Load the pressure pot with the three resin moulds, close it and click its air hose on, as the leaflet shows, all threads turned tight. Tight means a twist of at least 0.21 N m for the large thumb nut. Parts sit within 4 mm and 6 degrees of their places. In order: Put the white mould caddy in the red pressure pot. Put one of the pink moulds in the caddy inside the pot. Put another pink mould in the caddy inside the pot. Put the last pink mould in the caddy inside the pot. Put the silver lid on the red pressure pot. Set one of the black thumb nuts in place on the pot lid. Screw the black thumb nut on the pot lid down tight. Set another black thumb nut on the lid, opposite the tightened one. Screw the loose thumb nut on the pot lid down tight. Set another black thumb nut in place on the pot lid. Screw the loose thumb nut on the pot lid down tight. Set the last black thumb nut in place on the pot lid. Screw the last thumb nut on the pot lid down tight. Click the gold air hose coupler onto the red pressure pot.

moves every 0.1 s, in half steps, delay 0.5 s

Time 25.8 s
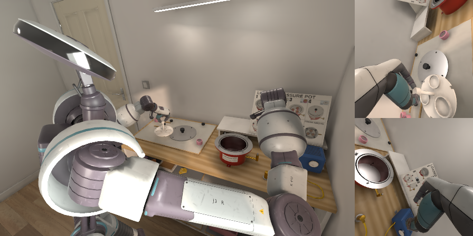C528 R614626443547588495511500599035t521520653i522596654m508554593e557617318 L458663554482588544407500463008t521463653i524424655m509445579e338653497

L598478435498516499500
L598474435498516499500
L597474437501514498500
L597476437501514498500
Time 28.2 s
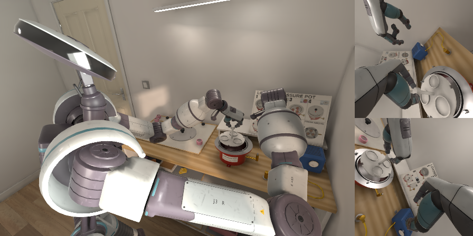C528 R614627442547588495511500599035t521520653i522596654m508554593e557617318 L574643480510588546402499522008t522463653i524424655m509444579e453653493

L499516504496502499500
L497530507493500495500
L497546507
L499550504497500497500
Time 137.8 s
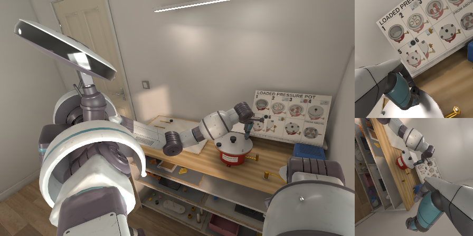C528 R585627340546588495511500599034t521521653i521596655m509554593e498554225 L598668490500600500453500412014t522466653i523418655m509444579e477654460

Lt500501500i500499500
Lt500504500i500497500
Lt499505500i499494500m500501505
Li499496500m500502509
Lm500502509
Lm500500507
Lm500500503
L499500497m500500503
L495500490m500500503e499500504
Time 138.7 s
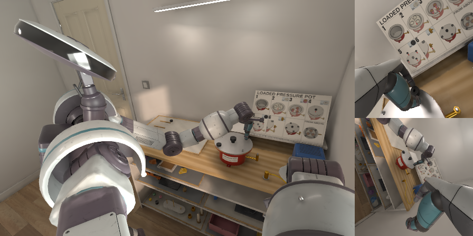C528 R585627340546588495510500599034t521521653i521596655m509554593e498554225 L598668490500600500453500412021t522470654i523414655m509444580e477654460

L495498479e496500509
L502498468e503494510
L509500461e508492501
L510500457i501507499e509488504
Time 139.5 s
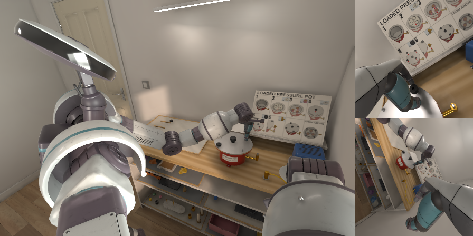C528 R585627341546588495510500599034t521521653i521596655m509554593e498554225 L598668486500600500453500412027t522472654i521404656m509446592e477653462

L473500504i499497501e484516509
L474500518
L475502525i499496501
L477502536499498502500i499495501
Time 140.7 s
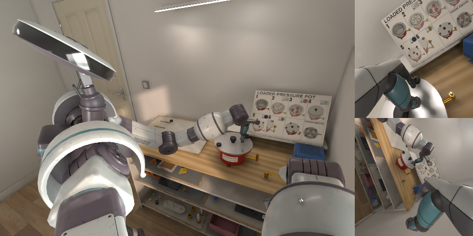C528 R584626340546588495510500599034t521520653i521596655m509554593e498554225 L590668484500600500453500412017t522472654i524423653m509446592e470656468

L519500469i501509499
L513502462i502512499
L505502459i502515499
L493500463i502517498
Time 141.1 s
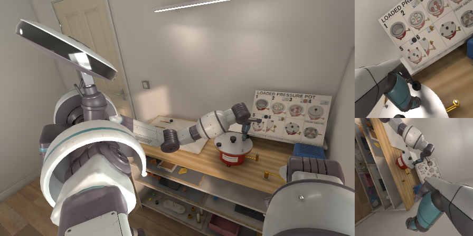C528 R585627341546589495511500599034t521521653i521596655m509554593e498554225 L596669487499600500453499412026t522472654i521404656m509446592e475653467

L480500473i501516498e489512500
L474498490i500504499
L470500506i499496501
L472502517i499494501
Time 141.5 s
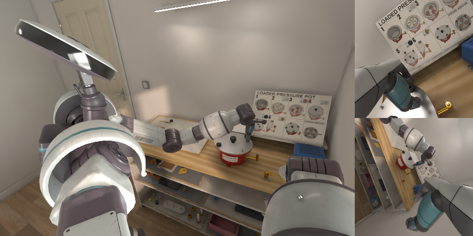C528 R585627341546588495511500599034t521521653i521596655m509554593e498554225 L599668483500600500453500412028t522472654i521401655m509446592e477651464

L475502525i499495501
L478502534i499494501
L484502541i498491501
L497504542i498488502
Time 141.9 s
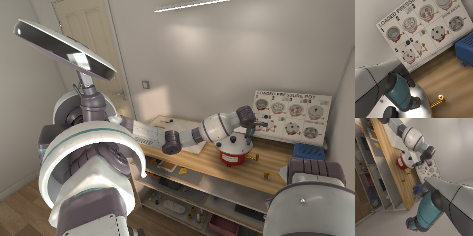C528 R585626340546588495511500599034t521521653i521596655m509554593e498554225 L596668477500600500453500412019t522472654i523419654m509446592e474655464

L508504540i498485502
L521504528i497483502
L531506514i498485501
L532502495i499496500
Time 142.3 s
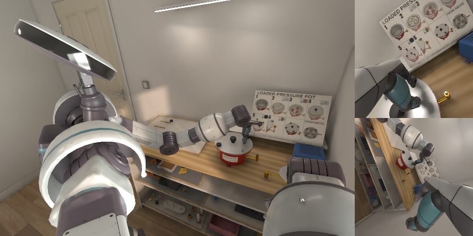C528 R585627340546588495511500599034t521520653i521596655m509554593e498554225 L591668481500600500453500412017t522471654i524421653m509446592e471657467

L527500485i501504500
L525496473i501507500
L521498467i501509500
L515500461i502512499
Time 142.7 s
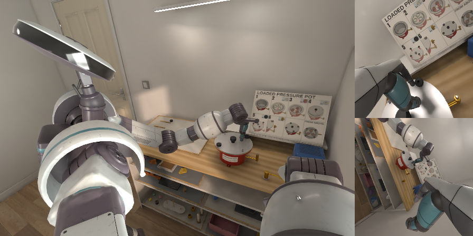C528 R585627341546588495510500599034t521521653i521596655m509554593e498554225 L592668488500600500453500412024t522471654i522408655m509446592e472654468

L505502459i502515498
L491500462i502517498
L482500474i501514498
L485498488i500502500
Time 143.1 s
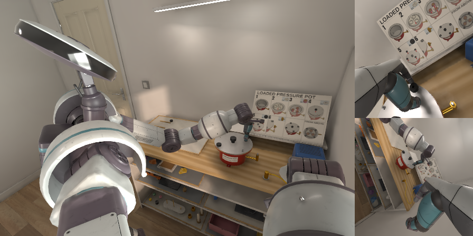C528 R585627340546588495510500599034t521520653i521596655m509554593e498554225 L597668486499600500453500411027t521472654i521403655m509446592e476652466

Li499496501
L501502503i499494501
hold
hold
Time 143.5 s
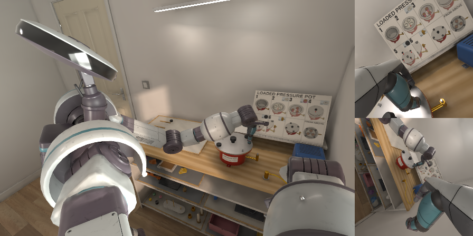C528 R585627340546589495511500599034t521520653i521596655m509554593e498554225 L599668478500600500453500412020t521472654i523416654m509446592e477653462

L492498499i500499500
L480498503e486508514
L472500511
L472502523i499499500
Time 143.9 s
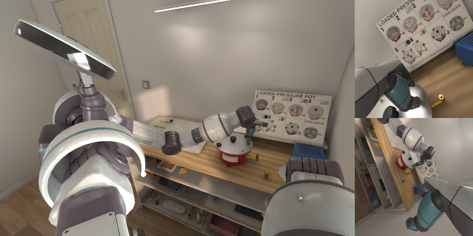C528 R585627341546588495511500599034t521521653i521596655m509554593e498554225 L597669477500600500453500412021t522471654i523414655m509446592e476654462

L475502531i499497500
L480504540i498494501
L490504541i498490502
L500504543i497487502
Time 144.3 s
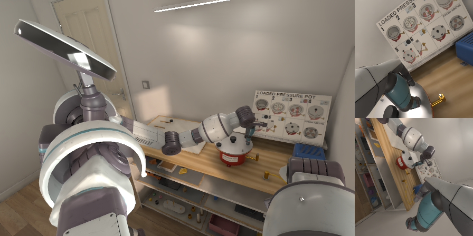C528 R585627340546588495511500599034t521520653i521596655m509554593e498554225 L595668477500600500453500412021t522471654i523414655m509446592e474655464

L514504536i497483503
L527504523i497483502
L533504504
L530500490i500502499
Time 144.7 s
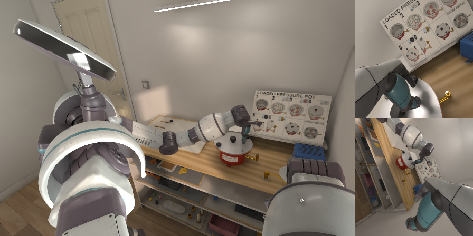C528 R585627340546588495511500599034t521521653i521596655m509554593e498554225 L591668481500600500453500412017t522471654i524421653m509446592e471657466

L526498476i501507499
L525496464i501507499
L517500455i501509499
L511500450i502513499
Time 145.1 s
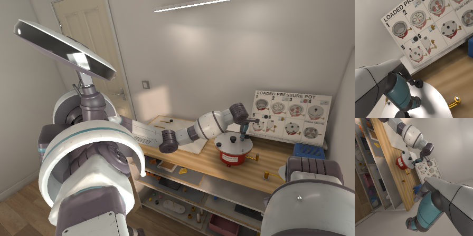C528 R585627341546588495510500599034t521521653i521596655m509554593e498554225 L593669488500600500453499412025t522471654i521406656m509446592e473654468

L497500454i502516499
L485500466i501515498
L477500487i500502500e485512505
L473500504i499497501
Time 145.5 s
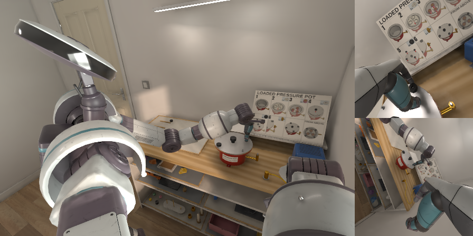C528 R585627341546588495510500599034t521521653i521596655m509554593e498554225 L598669485499600500453499412027t521472654i521402655m509446592e476652465

L471502521i499495501
L471504530
L475502537i499496500
L479502548i499493501
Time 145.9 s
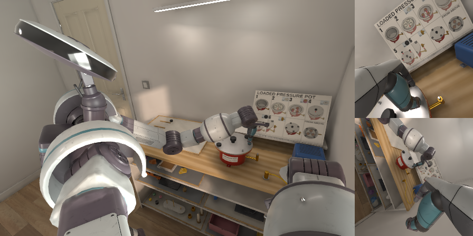C528 R585627340546588495511500599034t521521653i521596655m509554593e498554225 L598669476500600500453500412019t521472654i523418654m509446592e476654462

L489502550i498489502
L503504548i498485502
L517504534i498484502
L526504516
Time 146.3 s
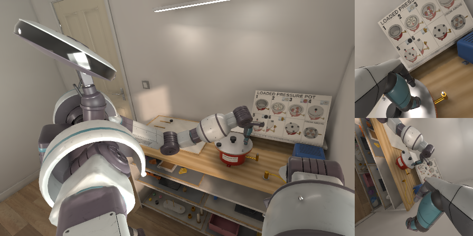C528 R585627340546588495511500599034t521521653i521596655m509554593e498554225 L592668479500600500453500412018t522471654i523420654m509446592e471656465

L528498494i500502500
L527498480i501505500
L527498470
L526500461i501506499
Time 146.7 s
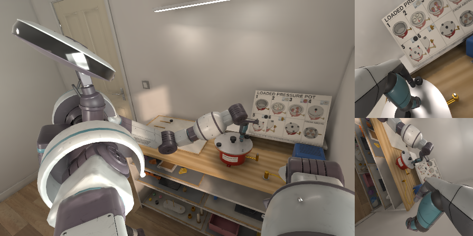C528 R584626340547588495510500599034t521521653i521596655m509554593e498554225 L590668487500600500453500412021t522471654i522415655m509446592e470656468

L521500452i501509499e516494481
L511502449i502514498
L498500456i502516498
L485498466i501515498
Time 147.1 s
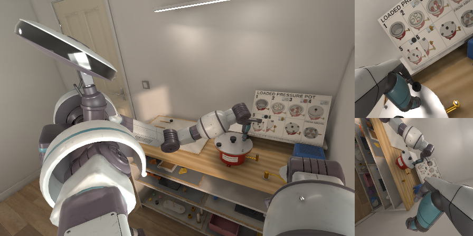C528 R585627340546588495511500599034t521520653i521596655m509554593e498554225 L595669488499600500453499412024t522471654i521407655m509446592e474653467

L476498489i500501500
L473502504i499496501
L471504521
L472500528
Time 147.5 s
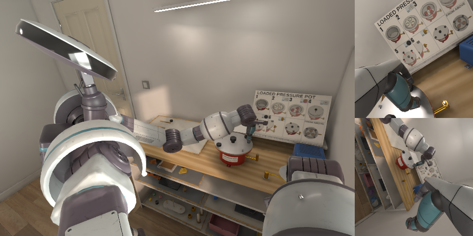C528 R585627341546589495511500599034t521521653i521596655m509554593e498554225 L600669480500600500453500412026t521472654i522405655m509446592e477651464

L475502537i499496501
L479502548i498493501
L489504551i498489501
L501504548i497485502
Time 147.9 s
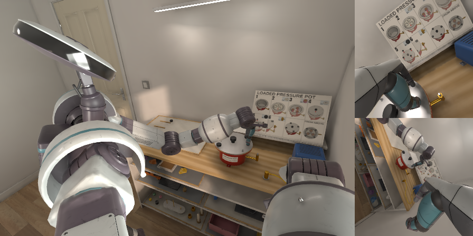C528 R585627340546588495510500599034t521521653i521596655m509554593e498554225 L595669477500600500453500412021t522471654i523415654m509446592e474655463

L517504539i497482502
L529506524i498487501
L535500509i500501500
L534498496i501505500
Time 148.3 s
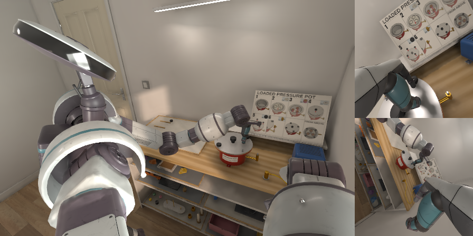C528 R585627340546588495511500599034t521520653i521596655m509554593e498554225 L591668482500600500452500412016t522471654i524423653m509446592e471657466

L524496492i501506500
L510500495
Li500502500
hold
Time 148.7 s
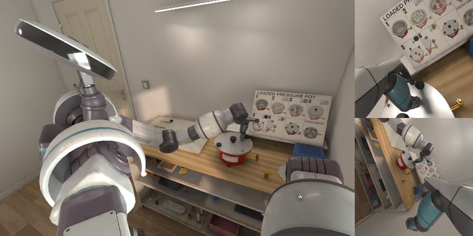C528 R585627341546588495510500599034t521521653i521596655m509554593e498554225 L594669490499600499453499412025t522471654i521405655m509446592e473653469

hold
L503500499
L504500500
hold
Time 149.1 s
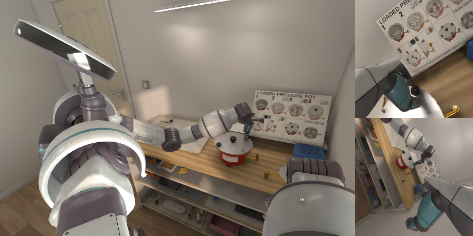C528 R585627340546588495511500599034t521521653i521596655m509554593e498554225 L598669489499600500453500412023t521472654i522411655m509446592e476651467

hold
hold
L500500500t500496500i501505500
Lt500494500i501506500
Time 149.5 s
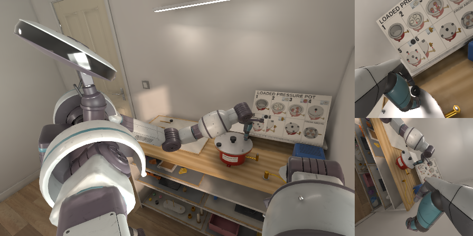C528 R585627340546588495511500599034t521520653i521596655m509554593e498554225 L598669489500600500453500412022t521472654i522412655m509446592e475651467

Li501506500
Lt500495500i500501500
Lt500495500
Lt500496499i500507499
Lt501486496i502517496m500500497
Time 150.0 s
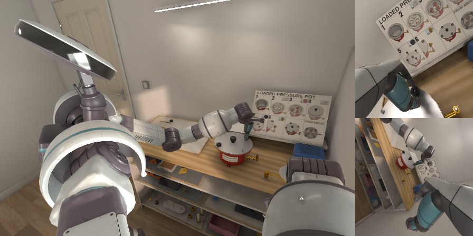C528 R585627340546588495511500599034t521521653i521596655m509554593e498554225 L598669489500600500453500412019t522470654i523414655m509446592e476651467

Lt502477492i504527491m500501496
L500500500500516500500t502474491i505529490e489502517
L500500500500544500500t502473491i505529490m500500496
L500500500498566499500m500500496
L500500500498574499500m500500496e456498569
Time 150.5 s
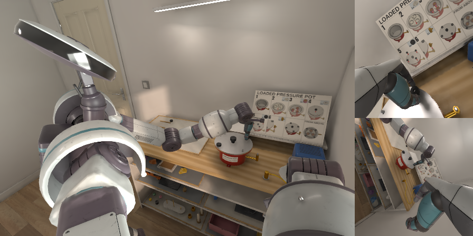C528 R585627340546588495511500599034t521521653i521596655m509554593e498554225 L598669489500600500453500412012t522464653i523417655m509446592e476651467

L500500500498560499500m500500496e464484572
L500500500498534499500
Lt498473491m500500496
hold
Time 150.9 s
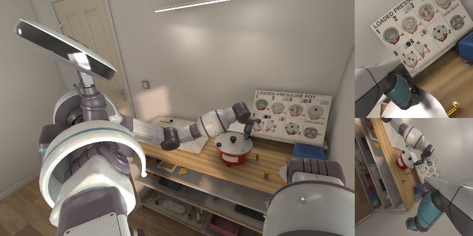C528 R585627340546588495510500599034t521521653i521596655m509554593e498554225 L598669489499600501433500426011t522464653i523418655m509446586e471652473

hold
Lm500499498
hold
hold
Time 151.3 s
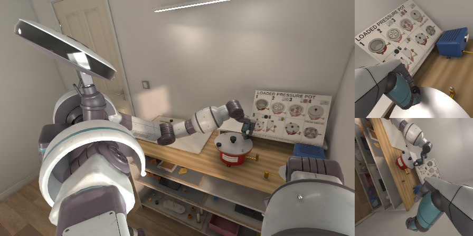C528 R585627341546588495510500599034t521521653i521596655m509554593e498554225 L598669490499600501415500447011t526464653i523419655m509446582e467650482

L501500498498530499500t496474491i505529490m500499499
L501500498498556499500
L499498502500548500500
hold
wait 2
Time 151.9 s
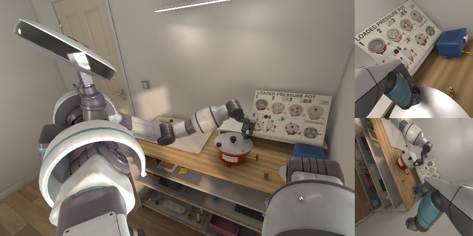C528 R585627341546588495511500599034t521521653i521596655m509554593e498554225 L598669489500600500415500448011t525464653i523419655m509445579e466650483

hold
hold
L500500500498516499500t494474491
L500500500498526499500
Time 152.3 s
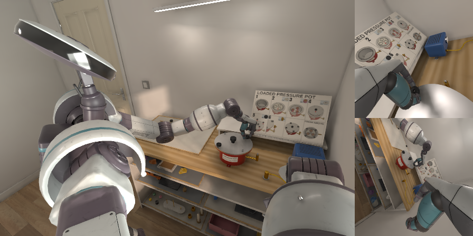C528 R585627341546588495511500599034t521521653i521596655m509554593e498554225 L598669489500600501404500471012t525464653i523419655m509445578e464649486

L500500500500522500500
hold
hold
hold
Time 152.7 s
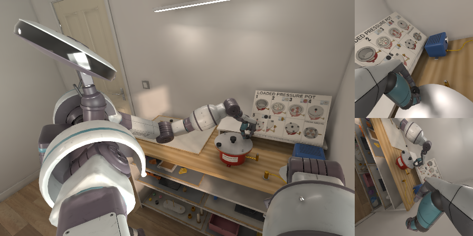C528 R585627340546588495511500599034t521521653i521596655m509554593e498554225 L598669489500600500404500471012t525464653i523419655m509445578e464649486

hold
Lt496487496i503515496
Lt501500500i500501500
Lt500501500i500499500
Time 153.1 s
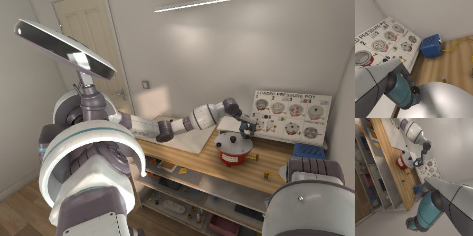C528 R585627340546588495511500599034t521521653i521596655m509554593e498554225 L598669489500600500402500482012t525464653i523419655m509445578e464648488

hold
L500500500t499500500i500499500
Lt499501500
Lt498505500i499496500m500500501
Lt496507499i499495499m500501507
Lt496506500m500502509
Lt497502500i500499500m500501510
Lm499500507
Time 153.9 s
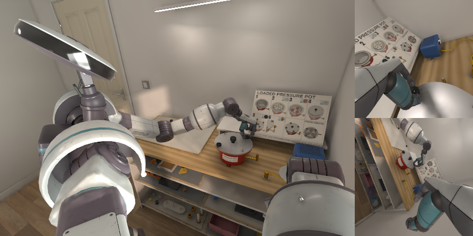C528 R585627340546588495511500599034t521521653i521596655m509554593e498554225 L598669489500600500401500483015t527466653i523416655m509445578e464648488

Lm499499505
hold
Lm500500502
Lm500500501
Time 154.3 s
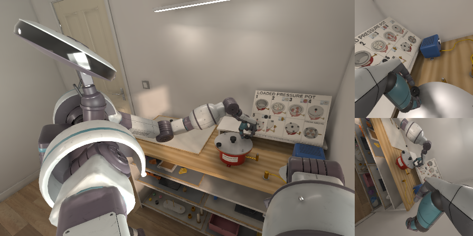C528 R585627340546588495511500599034t521521653i521596655m509554593e498554225 L598669489500600500401500483023t523472653i522411654m509446586e464648488

L500496500t500501500i500499500
L499480502t499505500i499496500
L493460506500498500500
L479452520500492500500
L462458537499486502500
L441468559499478502500e460504538
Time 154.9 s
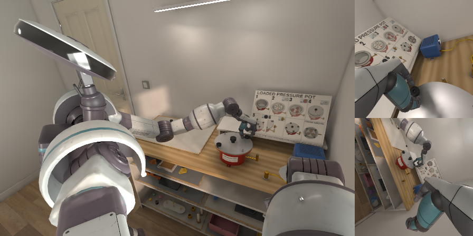C528 R585627340546588495511500599034t521521653i521596655m509554593e498554225 L598669489500600500401500483023t522472653i522412655m508446592e464648488

L427472572500472500500e445510543
L417480581500468500500e438514543
L415478581499466502500e441512537
L415480581499466502500e441508535
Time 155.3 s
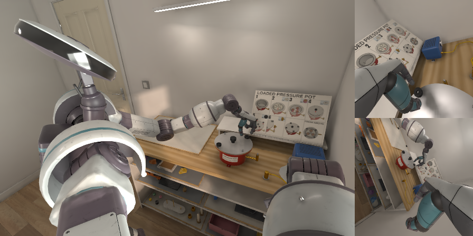C528 R585627340546588495511500599034t521521653i521596655m509554593e498554225 L596662492500600500402500480029t521476653i522408655m508446593e462647491

L418480580499468502500
L421482577499470502500
L424488574501470503500
L428500571501472503500
